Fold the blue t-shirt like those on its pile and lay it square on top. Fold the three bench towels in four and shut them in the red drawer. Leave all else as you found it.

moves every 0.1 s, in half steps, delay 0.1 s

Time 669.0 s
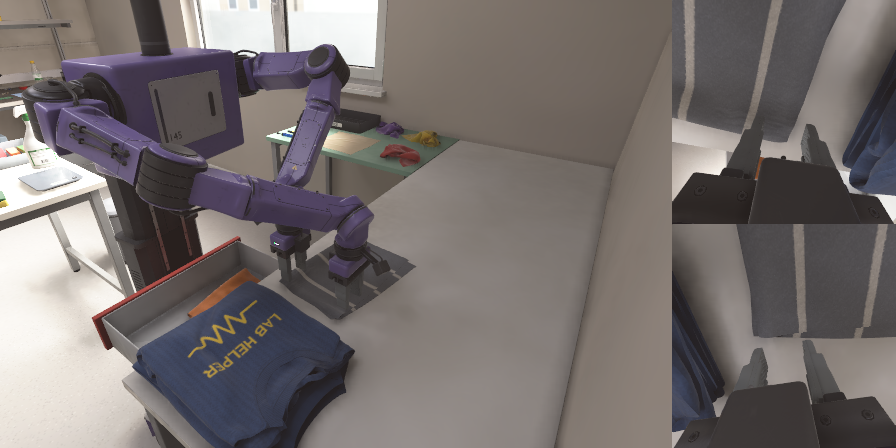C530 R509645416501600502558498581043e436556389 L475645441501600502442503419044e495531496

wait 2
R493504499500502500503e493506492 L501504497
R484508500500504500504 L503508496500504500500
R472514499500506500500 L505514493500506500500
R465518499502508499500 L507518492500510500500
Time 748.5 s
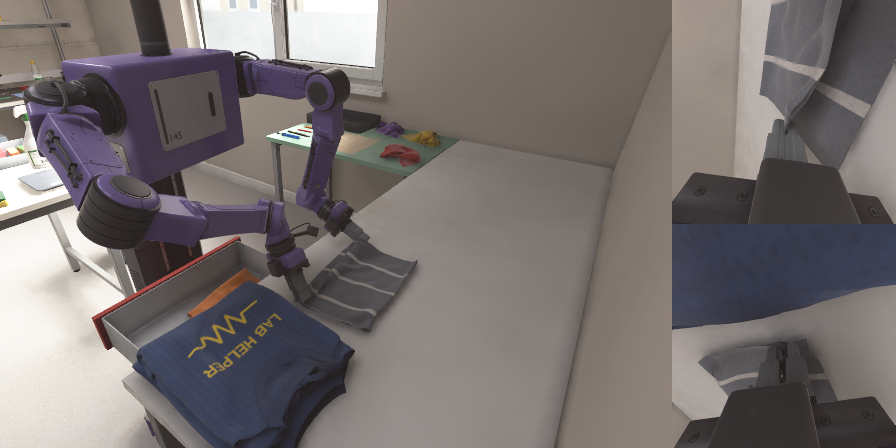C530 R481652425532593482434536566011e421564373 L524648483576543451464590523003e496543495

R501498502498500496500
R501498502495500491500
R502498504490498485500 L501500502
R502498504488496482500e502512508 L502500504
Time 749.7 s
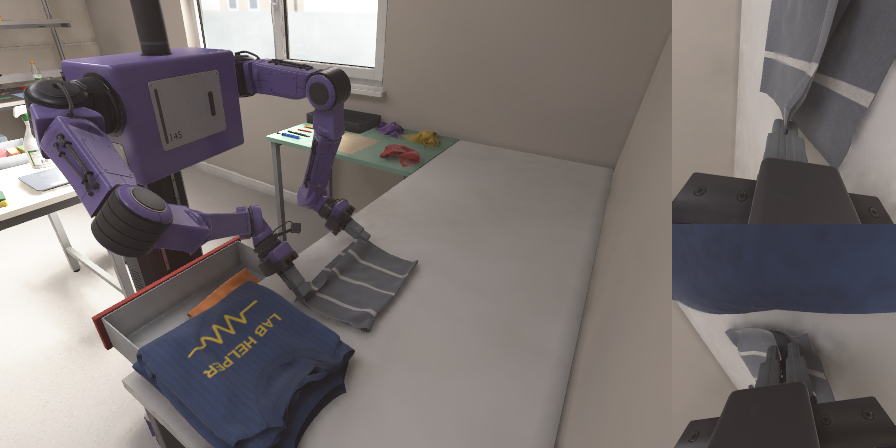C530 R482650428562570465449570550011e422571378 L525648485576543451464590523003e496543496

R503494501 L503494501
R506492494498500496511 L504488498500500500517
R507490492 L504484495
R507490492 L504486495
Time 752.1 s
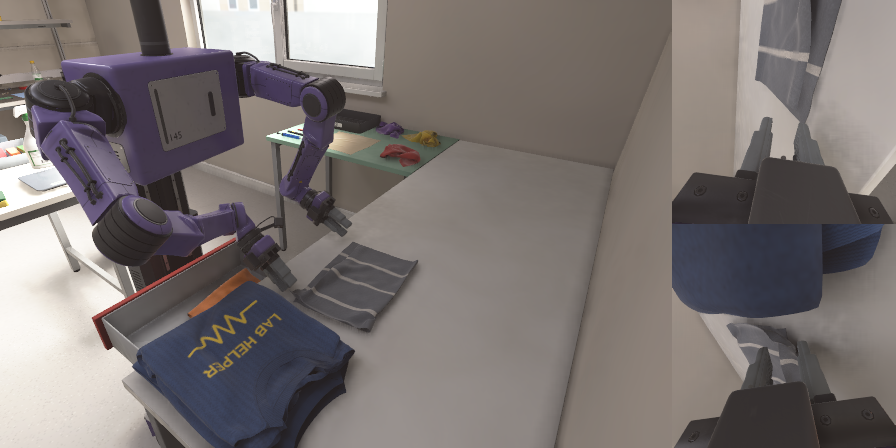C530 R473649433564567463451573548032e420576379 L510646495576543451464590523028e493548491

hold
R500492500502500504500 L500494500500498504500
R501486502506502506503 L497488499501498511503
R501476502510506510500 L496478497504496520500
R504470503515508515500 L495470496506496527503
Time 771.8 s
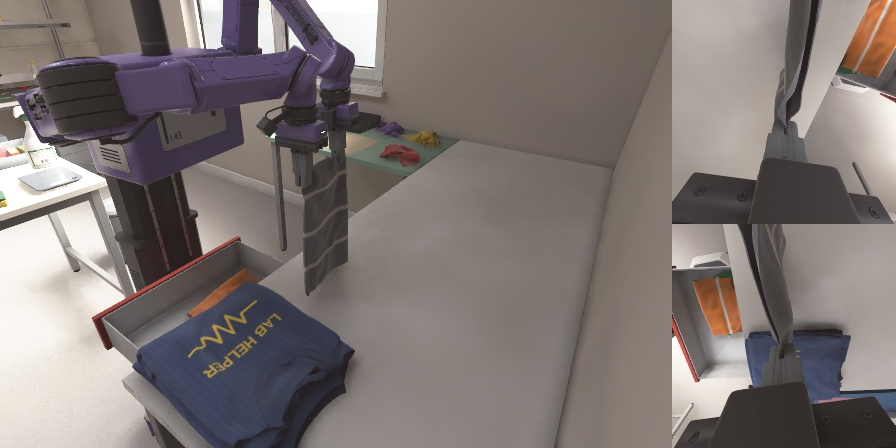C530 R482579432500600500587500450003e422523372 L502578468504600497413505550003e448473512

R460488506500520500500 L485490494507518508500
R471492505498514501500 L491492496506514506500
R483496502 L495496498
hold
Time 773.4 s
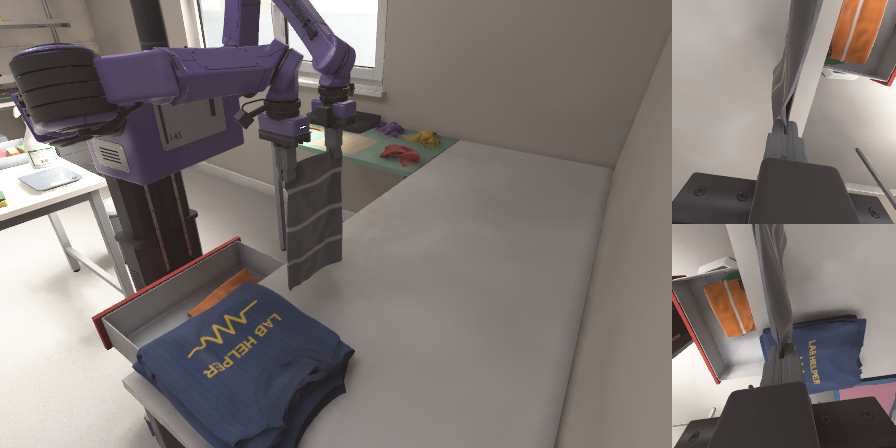C530 R475577433500600500581500442003e419520371 L500577467500600500418500558003e449473513

hold
hold
hold
hold
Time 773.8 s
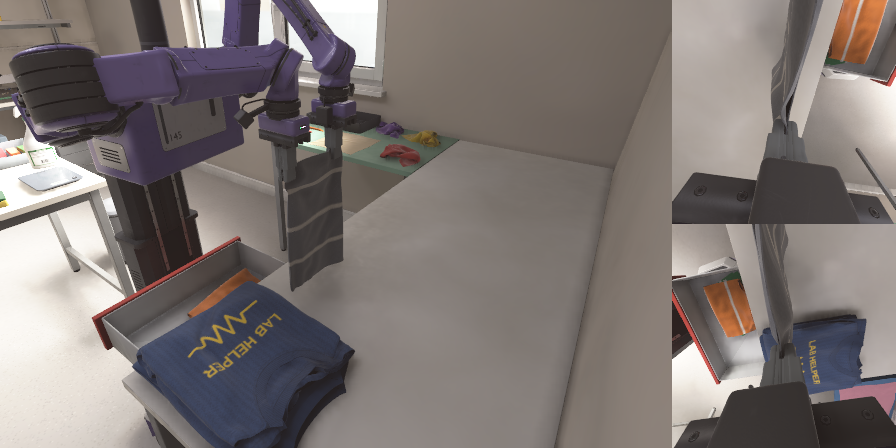C530 R475577433500600500581500442003e419520371 L500577467500600500418500558003e449473513

hold
B498500500
B489500500
B474500500
B458500500
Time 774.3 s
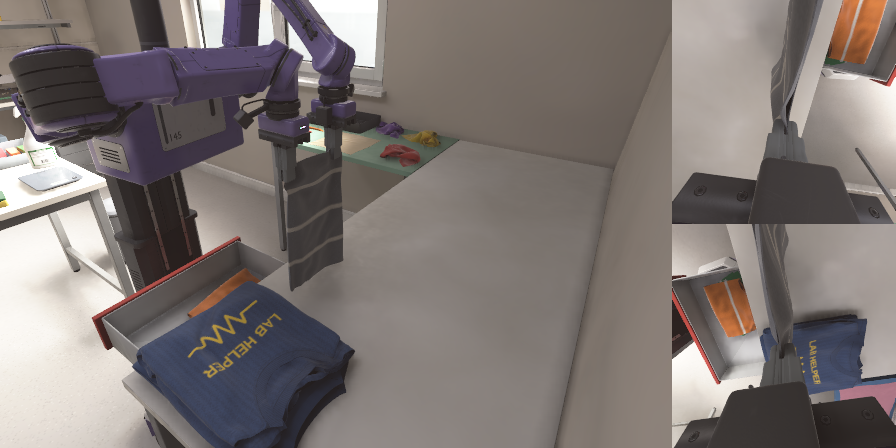C530 R474577434499600500581501442003e415520373 L498577467499600500418499558003e445473515

B448500500
B444500500
B446500500
B454500500
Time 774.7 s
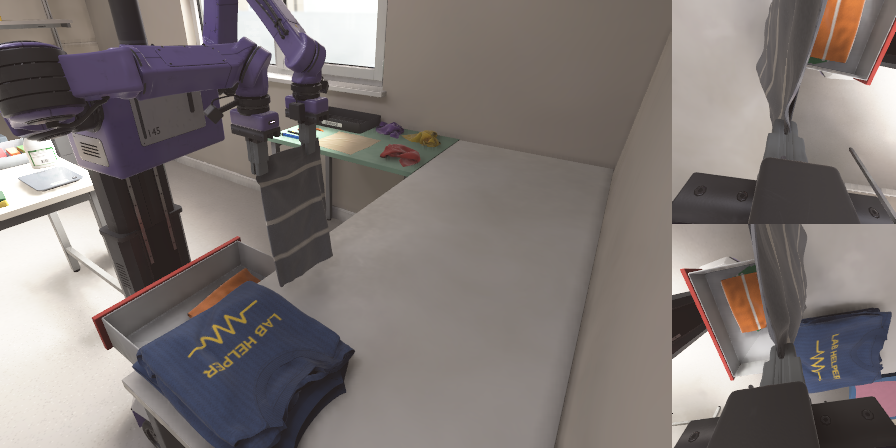C530 R453576445500600500581500442003e395520384 L478576479500600500418500558003e425473525

B469500500
B486500500
hold
hold
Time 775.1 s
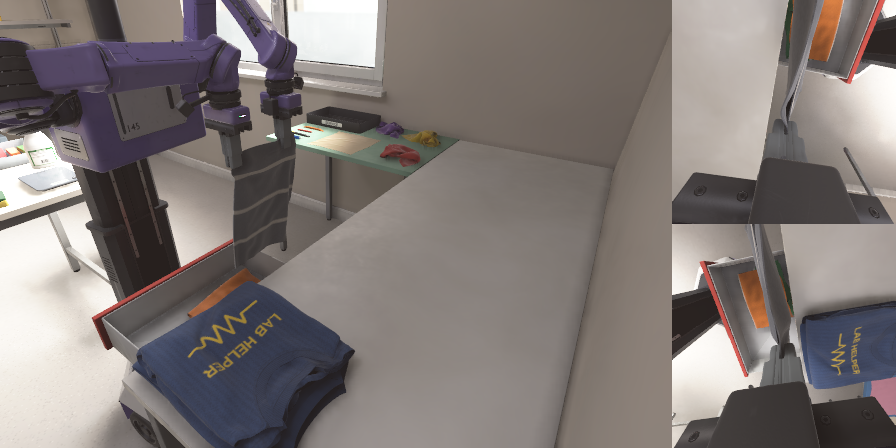C530 R444576450500600500581500442003e388520388 L468576484500600500418500558003e418473529

hold
hold
hold
hold
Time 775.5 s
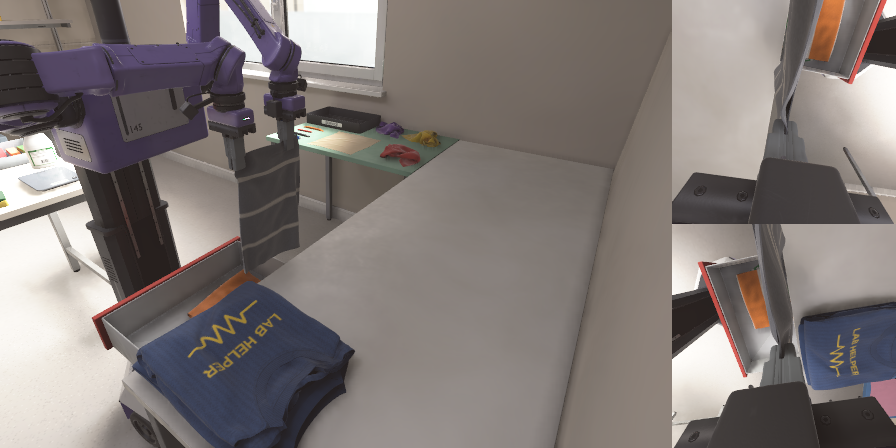C530 R445577449500600500581501442003e388520387 L469577483500600500418500558003e418473529

hold
hold
hold
hold
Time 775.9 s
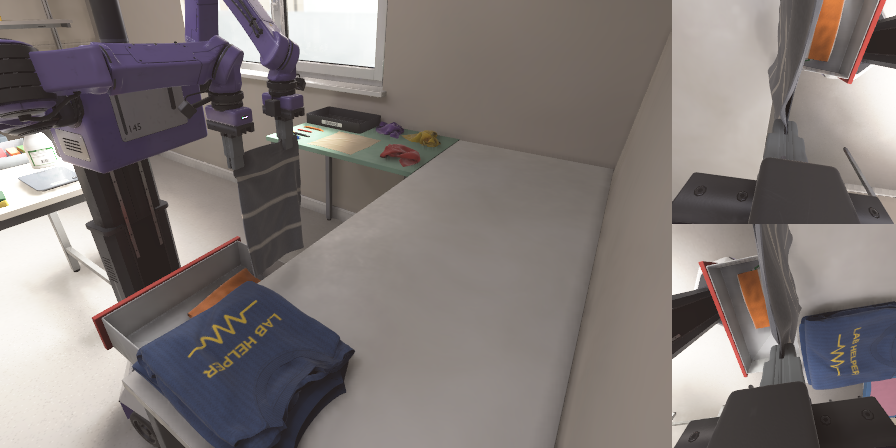C530 R445577449500600500581501442003e388520387 L469577483500600500418500558003e418473529

hold
L497500499
R494502497500502500500 L494502494500502500500
R484506491 L487506489
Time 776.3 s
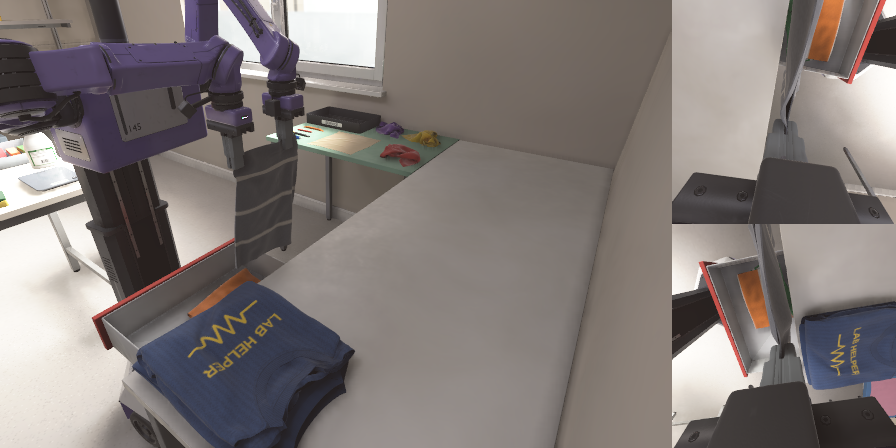C530 R445577450500600500581500442003e388520387 L469577483500600500418500558003e418473529

R471510484500504500500 L478510480500506500500e504502498
R460512481500506500500 L469512473500508500500e510502501
R455518477500510500500 L467516468500510500500e511504496
R456522474500510500500 L466522466500510500500e514506492
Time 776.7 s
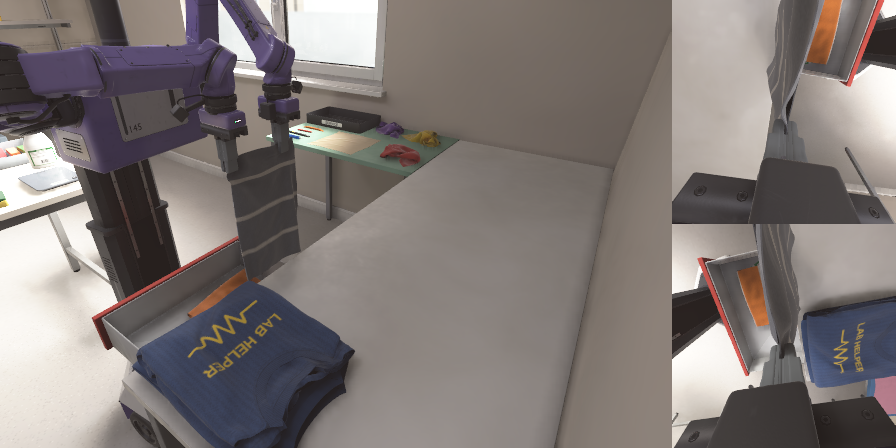C530 R439579447500600500580500440003e383521383 L465579480500600500421500561003e419474529

R463528470500510500500 L471530464500508500500e520510487
R467534468500508500500 L473534460500508500500e521512479
R471538468498506501500 L478538460500506500500
R472542470498506501500 L481540462498506501500e521518468
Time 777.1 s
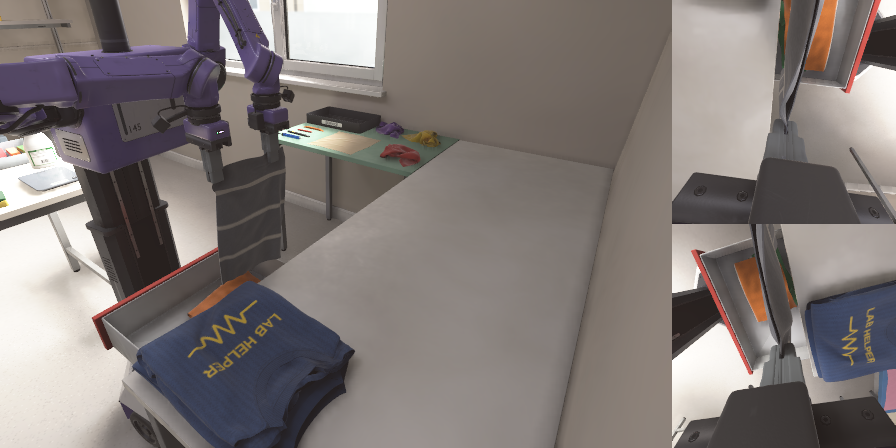C530 R433584442500600500576500435003e376524378 L460584473500600500424500565003e422476525

R477542474498506501500 L484542468498506501500e528520473
R481542478500508500500 L489542472497508499500e528520476
R488540486 L493542479499506498500e520520475
R492538490500504500500 L498538488e514518476
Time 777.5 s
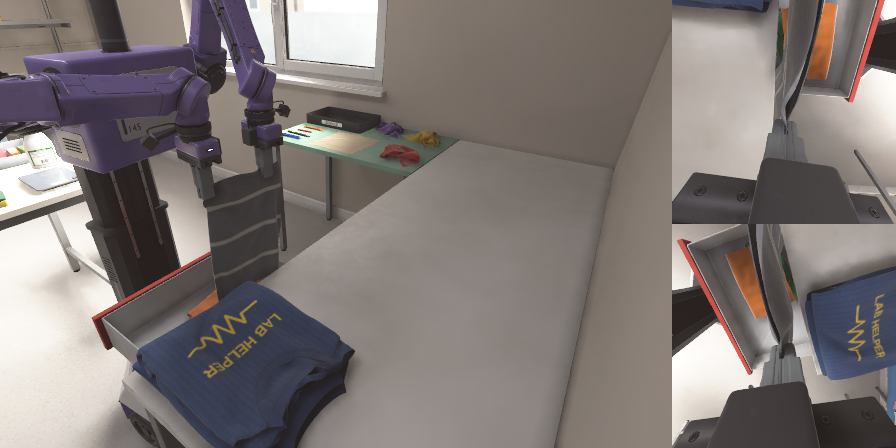C530 R429592437500600500573500432003e372528375 L457592467500600500427500568003e427480520

R496536493 L498534492500502500500e511516478
R498532496 L500532496e510514481
R499528498 L499528498e513514486
R501524497 L500524500e516512491
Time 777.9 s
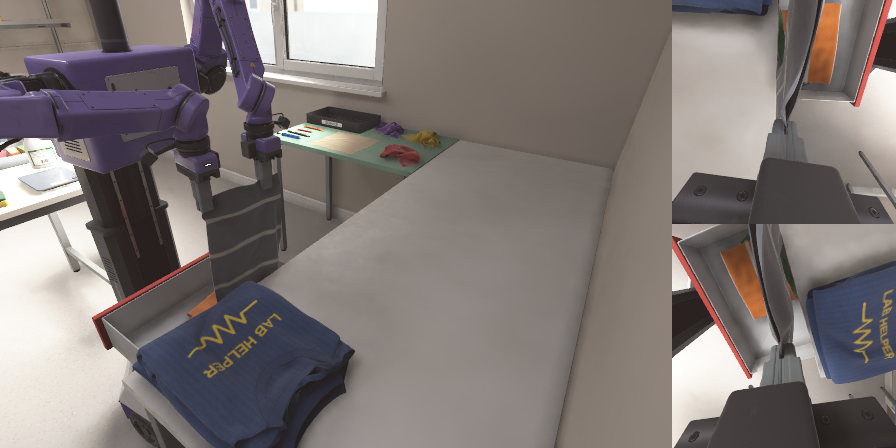C530 R428598436500600500573500431003e372531375 L457598465500600500427500569003e429482516

R502518499 L500518500e517510498
R502514499 L500514500e516508500
hold
hold
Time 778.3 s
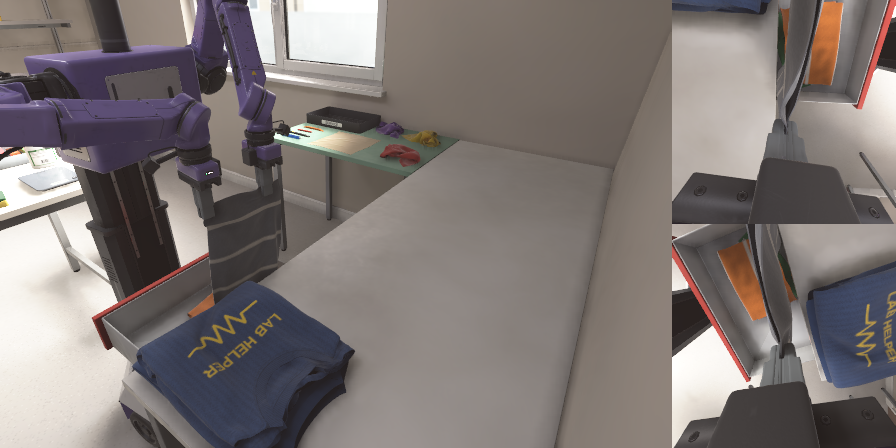C530 R428601436500600500573500431003e372533375 L457601465500600500427500569003e432484516

hold
hold
hold
hold
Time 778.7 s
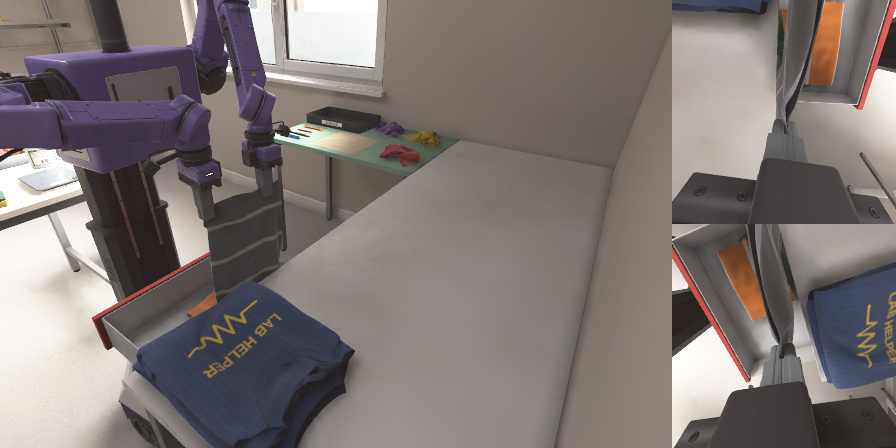C530 R428601436500600500573500431003e372533375 L457601465500600500427500569003e432484516

hold
hold
hold
hold
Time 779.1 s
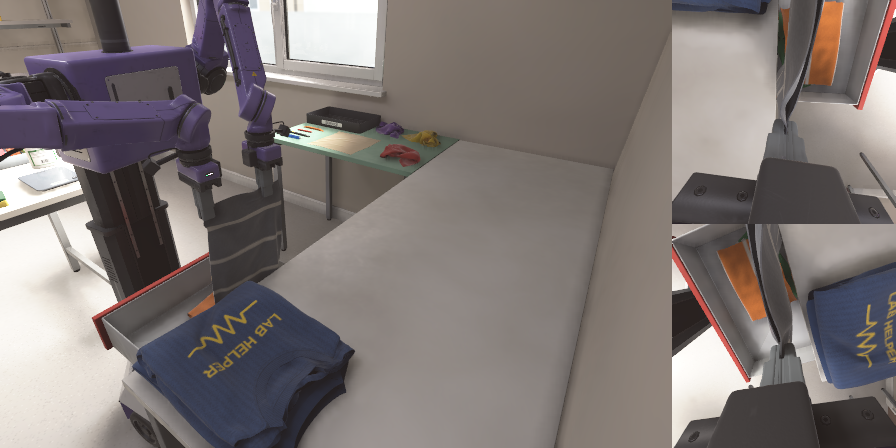C530 R428601435500600500573500431003e372533375 L457601465500600500427500569003e432484516

hold
hold
hold
hold
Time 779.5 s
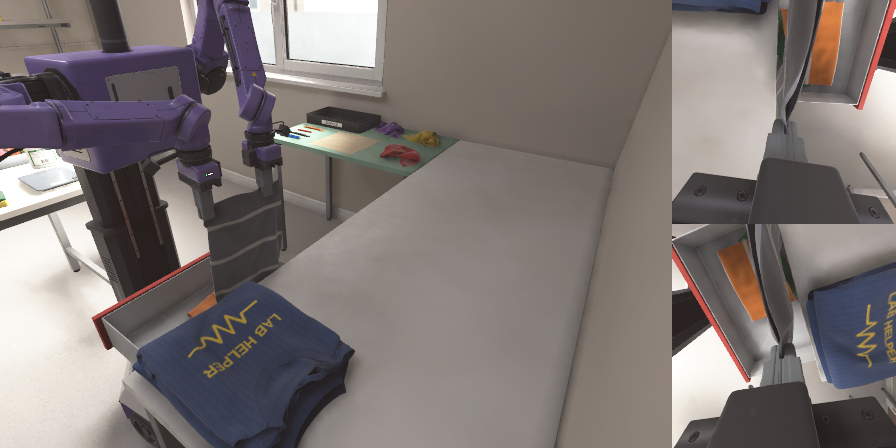C530 R428601435500600500573500431003e372533375 L457601465500600500427500569003e432484516

hold
hold
hold
hold
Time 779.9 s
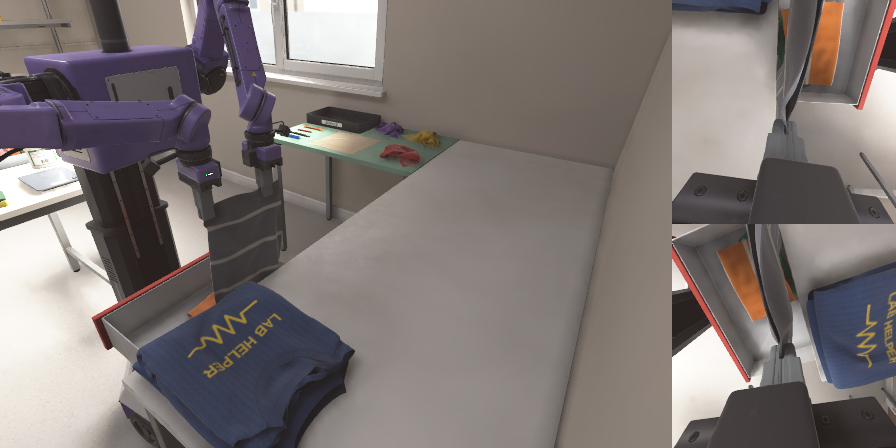C530 R428601435500600500573500431003e372533375 L457601465500600500427500569003e432484516

hold
Le519502510
Le544508526
R500500500 Le565514539
Le573524546
Le575530550
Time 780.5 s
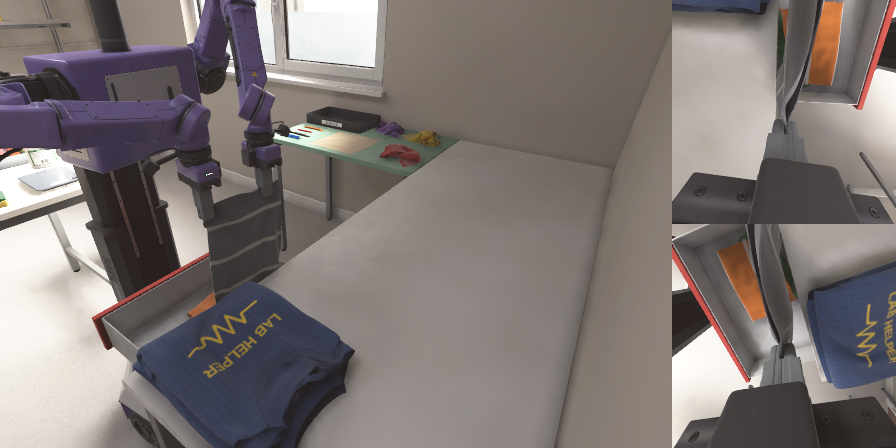C530 R428601435500600500573500431003e372533375 L457601465500600500427500569003e441486522

Le576540552
Le576548552
Le576556552
R500500500 Le569558546
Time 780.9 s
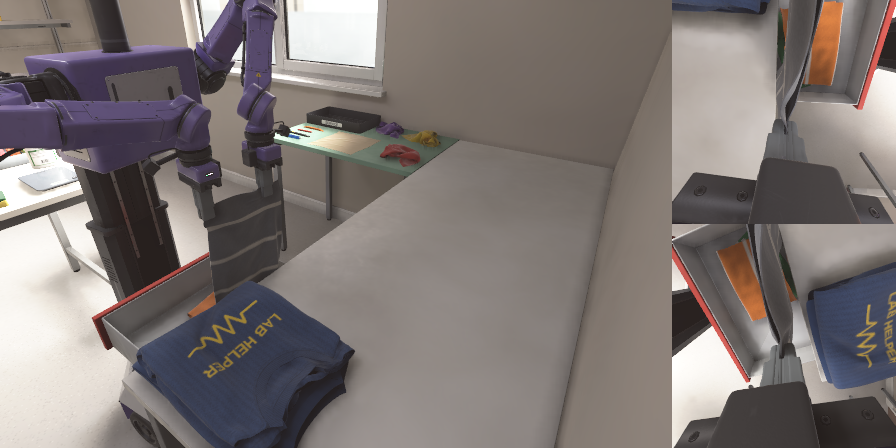C530 R428601435500600500573500431003e372533375 L457601465500600500427500569003e455494531

R502504499 L503504501
R504508498 L504510500e524526510
R504512498 L504514498e510514497
R503516496 L504516495e508512493
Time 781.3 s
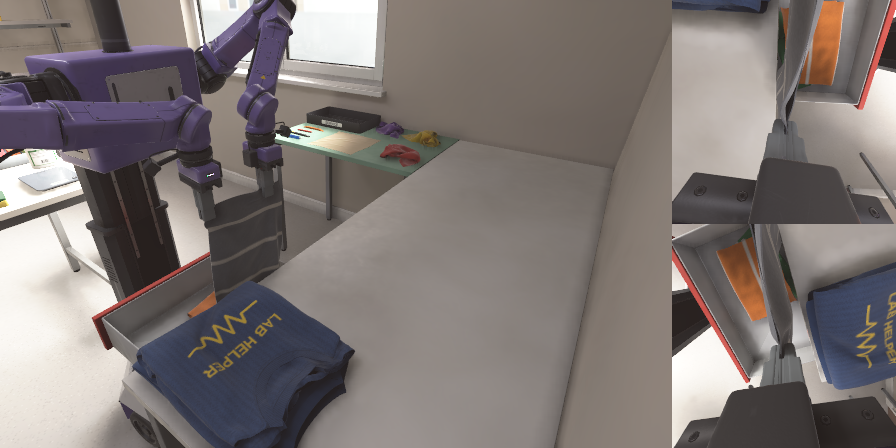C530 R429602435500600500573500431003e372533375 L457602465500600500427500569003e461500534

R505516497 L504516495
R505516497 L505514497
hold
R500506500 L501506502
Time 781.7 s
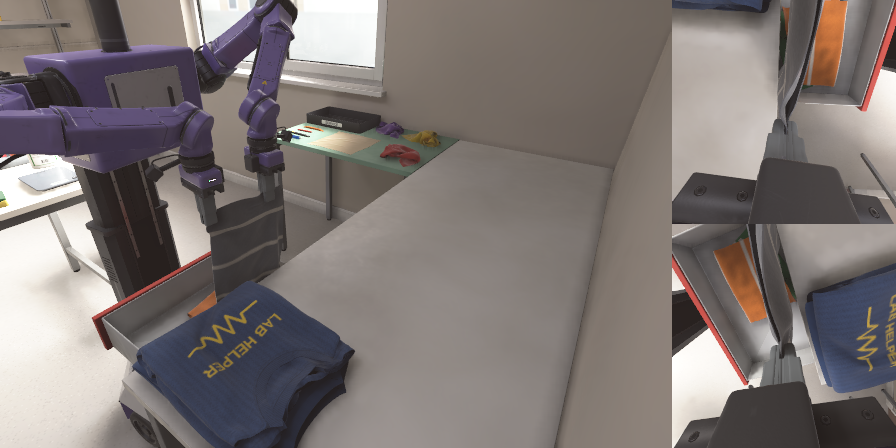C530 R430605435500600500573500431003e373535375 L458605465500600500427500569003e462501533

R496506502 L496508502
R493512504500498500500 L491512505
R489518509 L485518510500498500500
R485522510500498500500 L481522515
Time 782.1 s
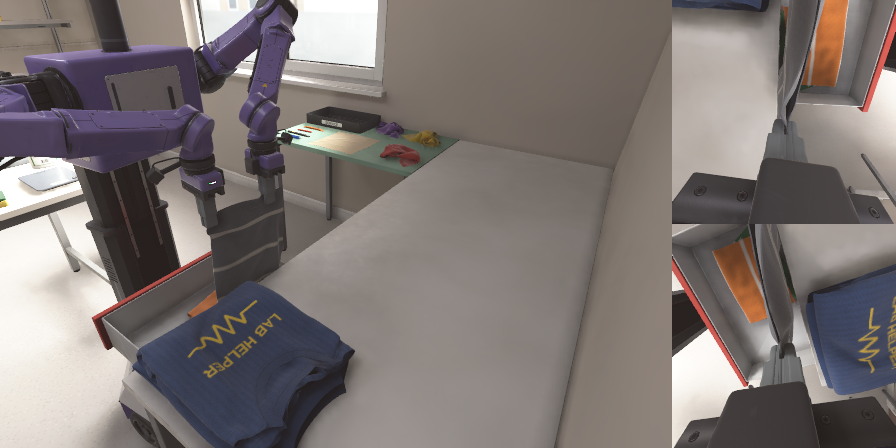C530 R429607435500600500573500432003e373536375 L457607465500600500427500569003e462502532

R481524515500498500500e498516496 L478524519500496500500
R479522516500496500500e499520498 L474522519500496500500
R476520518500494500500 L470520521500496500500
R472520520 L468520525500496500500
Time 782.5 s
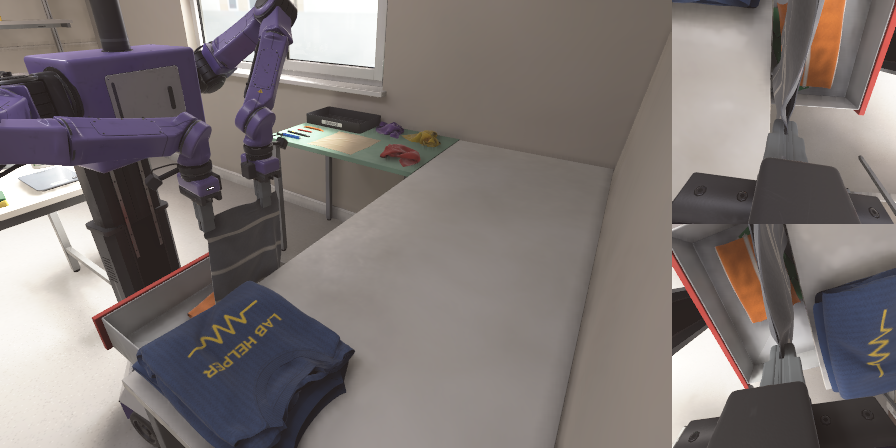C530 R426611438500600500574500433003e373539375 L453611468500600500426500567003e461501531

R469518522500496500500 L464518526500496500500
R469520522500496500500 L463520527500494500500
R467522523500494500500 L463522527
R469524522 L463524527501496502500e493496488
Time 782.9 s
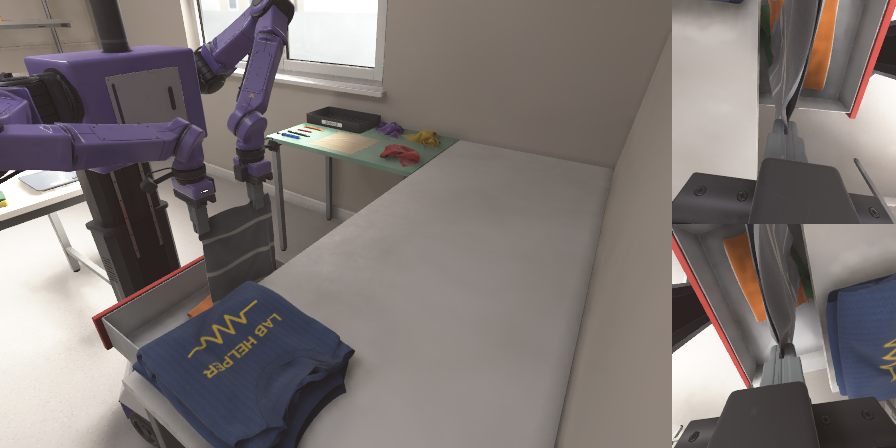C530 R420615442500600500576500435003e373540375 L446615473500600499423500564003e459499530

R469528522500496500500 L464528526501496502500e493498483
R469532522500496500500 L464530526500496500500e492500477
R469534522500494500500 L464534526500496500500e488500470
R469536522e506528503 L463536527500496500500e485502465
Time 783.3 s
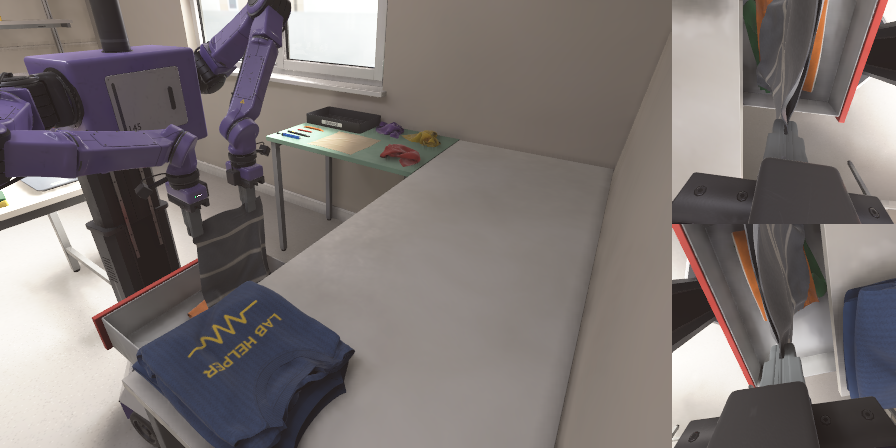C530 R415620445500600500578500437003e375543375 L441620477500600500422500563003e457499526

R469538522500496500500e507532505 L463540527500496500500e482504460
R469540522500496500500 L464540526500496500500
R469542522 L466540526500496500500
R470540524501496502500 L466540526500496500500
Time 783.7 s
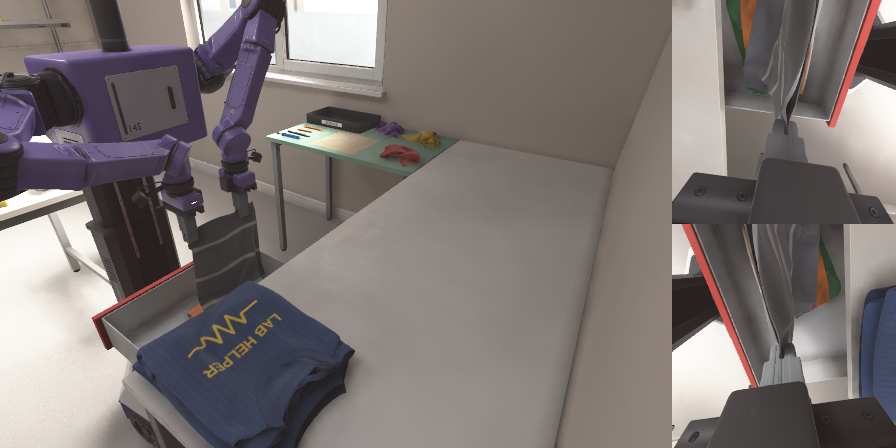C530 R409627449500600500580500439003e376548376 L434627482500600500420500561003e454499518

R470540524 L466540526
R470540521 L467542523500498500500
R469542522e505536509 L467542523e478524453
R470542521500498500500 L467542523e501538468
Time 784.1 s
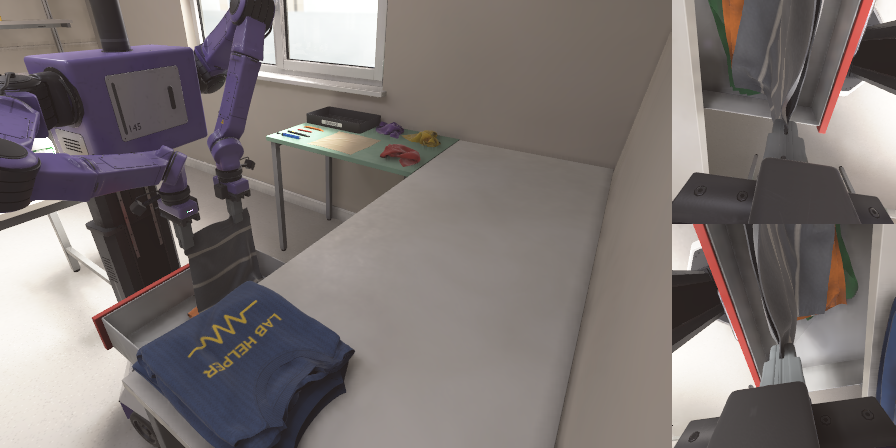C530 R404634453500600500580500441003e378553378 L428634486500600500419500559003e448502508

R470544521 L469542522500498500500e526550486
R473542522 L470542521e534556491
R475540521 L475540521e529554491
R477536517 L477536517
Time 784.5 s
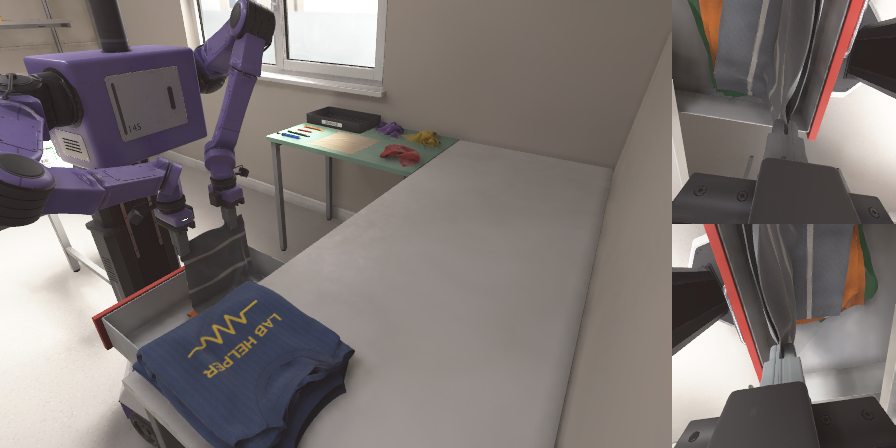C530 R399642457499600500581500441003e379560380 L422642490500600500419500559003e453511506

R482528512 L482528512
R486520508502498499500 L487520509
hold
R496504502 L497504504
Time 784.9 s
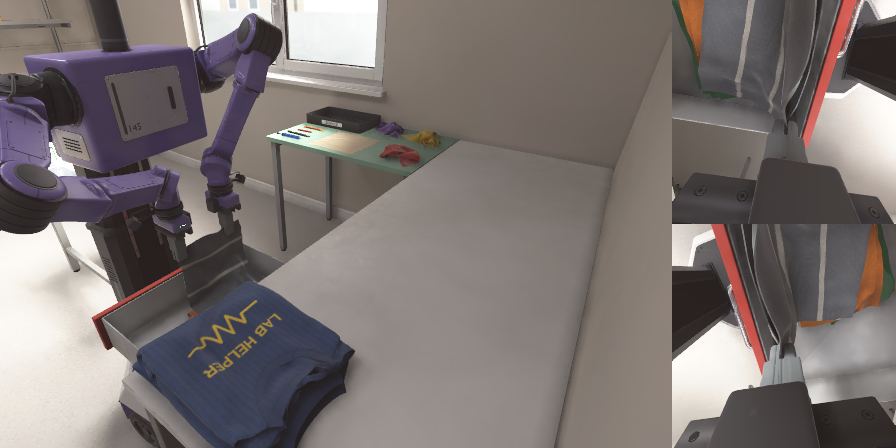C530 R396647459500600500581500442003e380563382 L419647492500600500419500558003e455517505

hold
hold
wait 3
R496504505 L498504501
R492512507 L495512503501498502500
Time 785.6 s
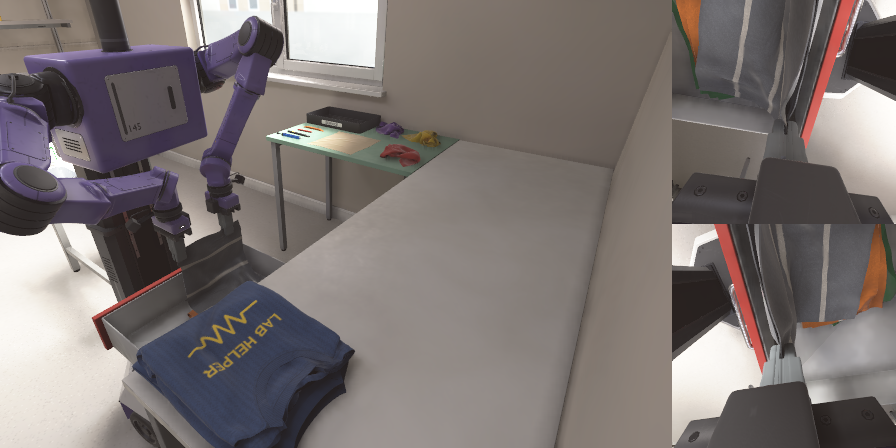C530 R395647459500600501581500442003e380563382 L419647493500600500419500558003e455517505

R487520509501500502500 L494520506502498504500
R485526510502500504500 L492526507502500504500
R485530510503500505500 L492530507503500505500
R487530509503500505500 L493530504505500504500
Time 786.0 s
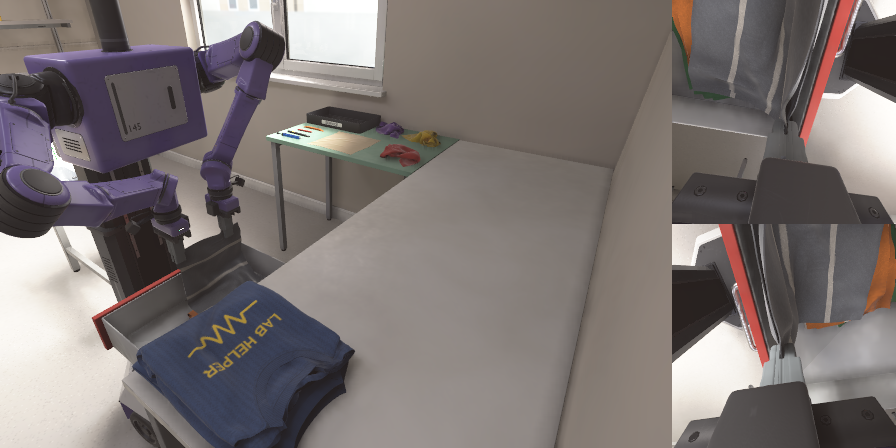C530 R393651461498600501581502442003e380566383 L418651494498600501419498558003e456522504

R490526508503500505500 L495526503505500504500
R495520503503500505500e492516502 L496518502503500505500
R503510496500500500500e493510499 L505510497500500500500
R511502491496500493500 L513504491495500496500
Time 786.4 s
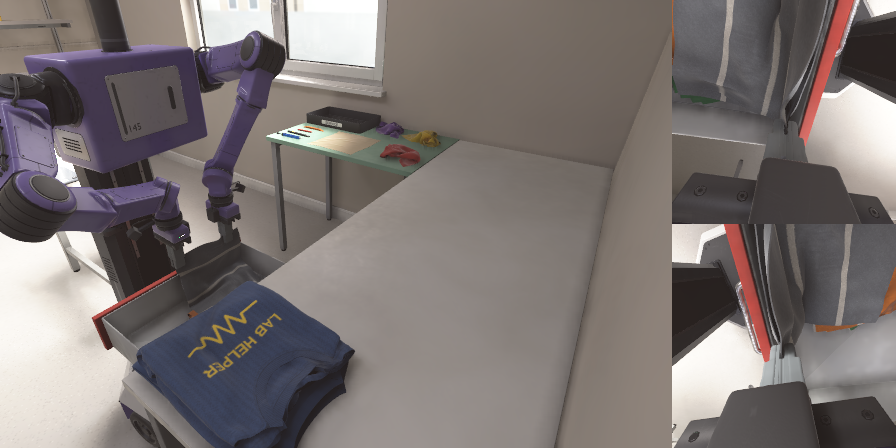C530 R392655462495600503581506442003e379569384 L417655494495600503419494558003e456525502

R523498480493500488500 L525500479491500489500
R535498472490500485500 L535498472490500485500
R541502466490500485500 L541502466490500485500
R541510466491500487500 L541508466491500487500
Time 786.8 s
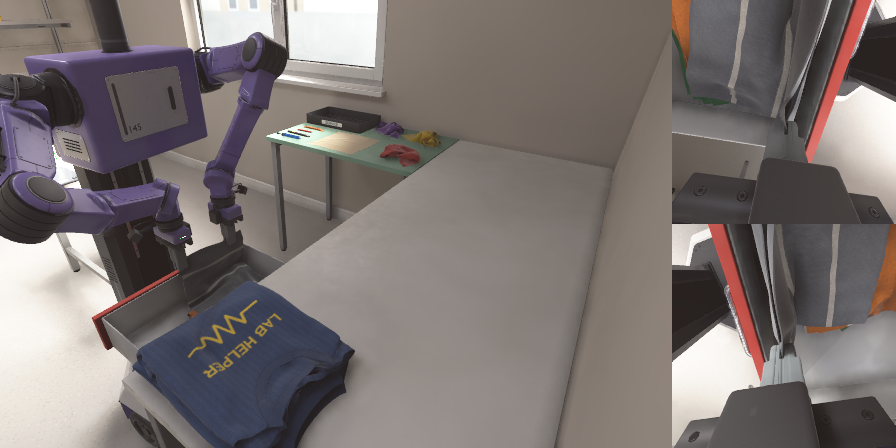C530 R397655457504600498581496442003e380567383 L423655490503600498419504558003e457525503

R538522465492500490500e494500497 L540518464491500489500
R538532465492500490500e493508499 L539526467492500490500
R538538465492500490500e492512502 L540534464494500489500
R535540469492500490500 L539538467494500489500
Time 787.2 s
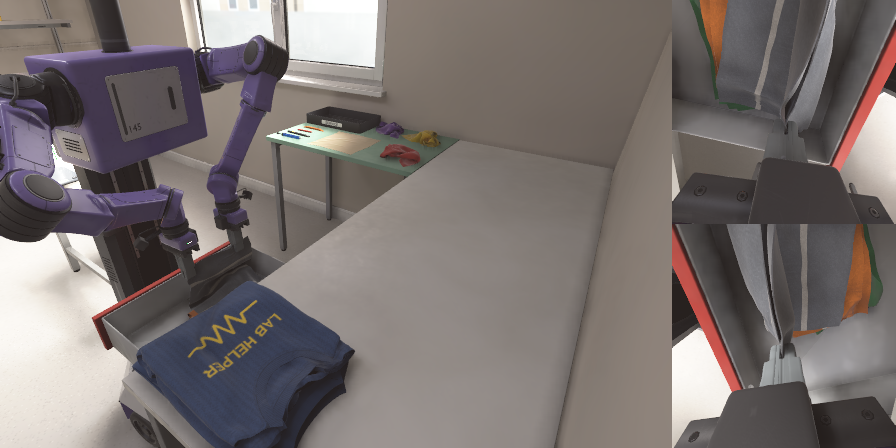C530 R403659452509599494581489442003e379568383 L429659484509599494419511558003e457529503

R534540470493500492500 L535536469492500490500
R530538472495500491500 L532534471492500490500
R528536476495500491500 L529532475493500492500
R526534477495500491500 L527530474493500492500
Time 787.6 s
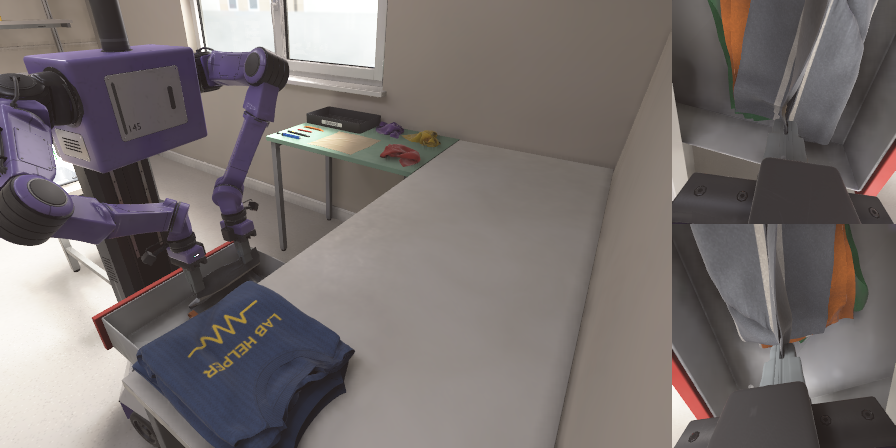C530 R409666447514598490580483443003e379569384 L436665479514598490420518557003e458535502

R524534478493500492500 L524530478493500492500
R522532479493500492500 L522528479493500492500
R520530482493500492500e497518506 L522526481495500491500
R518526483496500493500 L518522483496500493500e507530508
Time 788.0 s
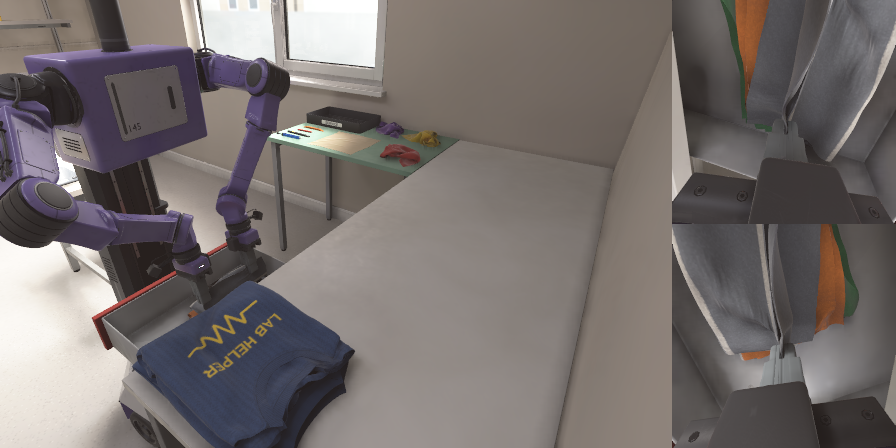C530 R414673443519597486579477444003e379572385 L440671475519597486421523556003e458541501

R515522485497500495500 L515520485497500495500e509532511
R513518486498500496500 L514516488e515526519
R510514492498500496500 L510512492496500497500e509516511
R506510494 L507508496e503514505
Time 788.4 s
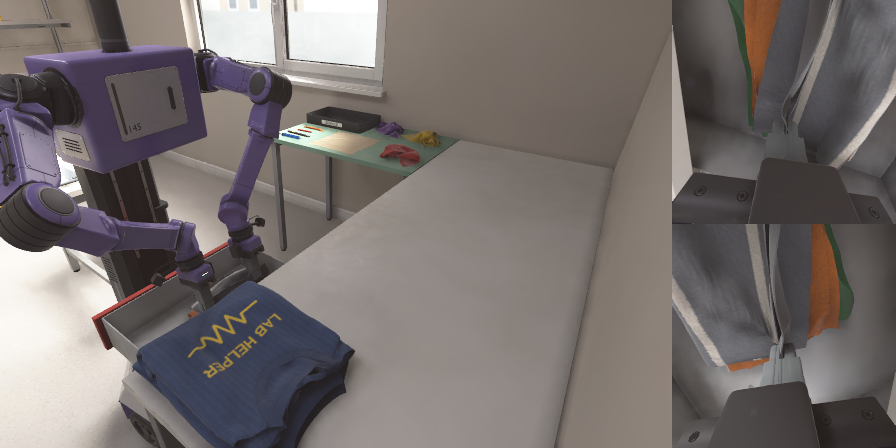C530 R416676440522596484579473444003e379574386 L443674472522596485421526556003e459546504

L503504496e501506502
hold
hold
R502500499
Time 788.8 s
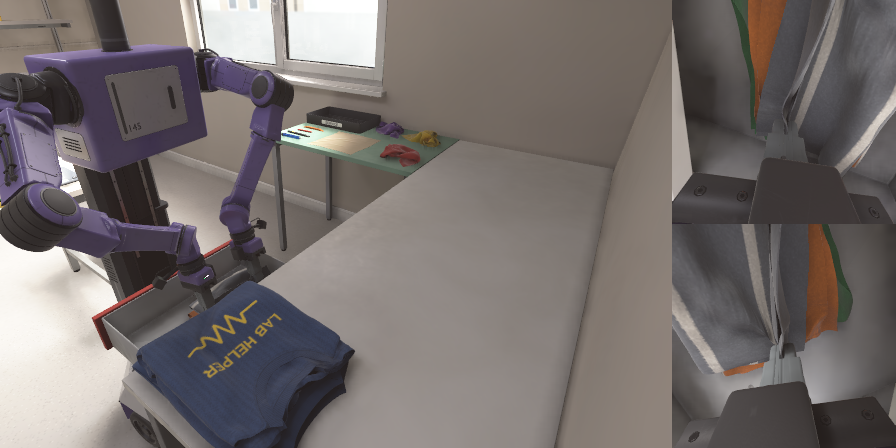C530 R417677440523596484578472444003e379574386 L443675471522596484422528556003e459547504

hold
hold
hold
hold
R497494504501500502500 L497494504503500501500
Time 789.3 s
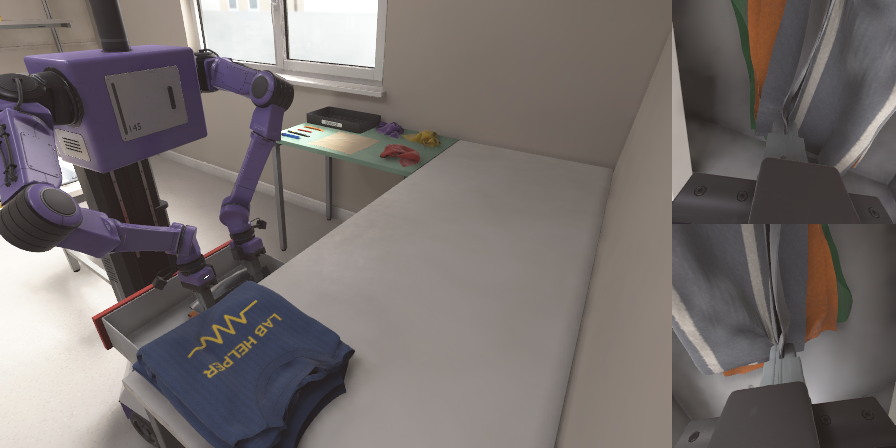C530 R417677440523596484578472444003e379574386 L443675471522596484422528556003e459547504

R492486507502500504500 L493488508
R488476511503500505500 L489478513505500504500
R484466516504500507500 L482470517505500509500
R481458520508500510500 L479460521506500511500
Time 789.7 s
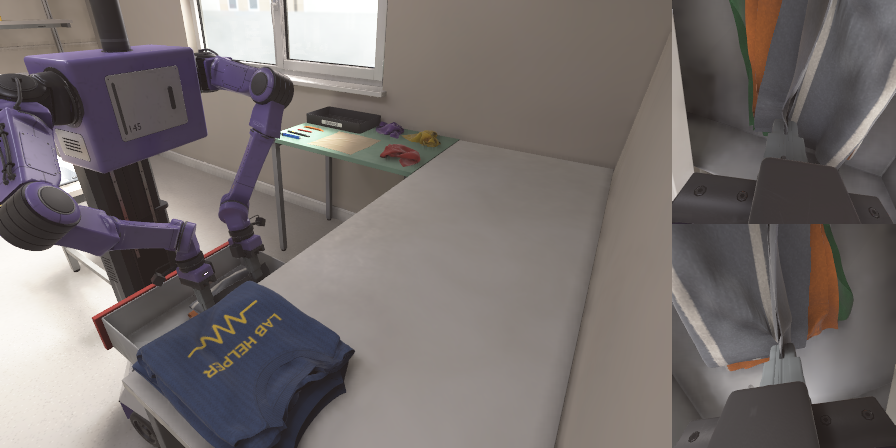C530 R415674441520597486579475444003e379572385 L441672473520597486421524556003e460543504

R479450523509500511500 L477454524509500511500
R477444524509500511500 L475448525509500511500
R475442525509500511500e497474486 L475446525509500511500
R474440523507500512500e494476485 L475442525509500511500
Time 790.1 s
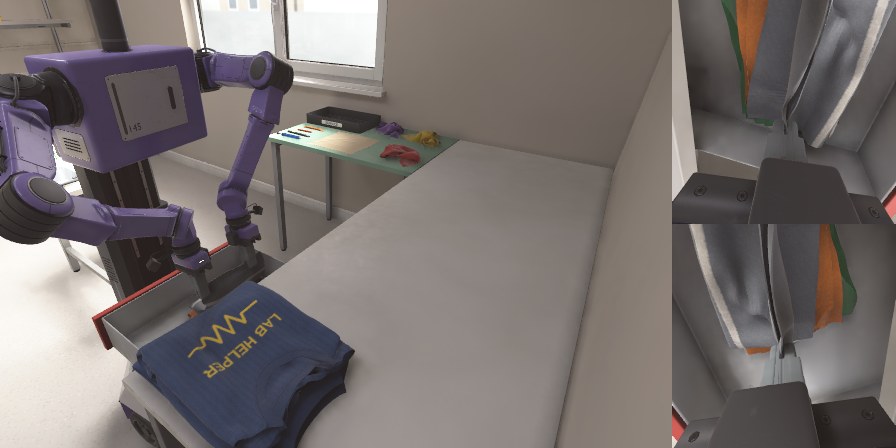C530 R411664445513599491580484443003e379567383 L437663478513599490420516557003e460533505

R475436525507500512500 L475438525509500511500
R475434525507500512500 L474434523509500511500
R478432521509500511500 L476432522509500511500
R484432516508500510500 L482430517508500510500
